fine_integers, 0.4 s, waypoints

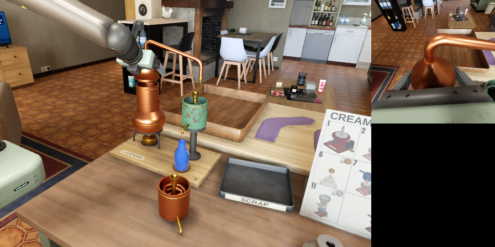R 314 525 285, -16 81 -57, 98 20 0, 100. Base. Camera 834 -179 499, -42 80 -43, 88 47 3
31394,52510,28497,-14439,-17657,-7618,9955,0,0,0

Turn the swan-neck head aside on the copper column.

31233,52329,28049,-12235,-18890,-6388,8946,1,26,0
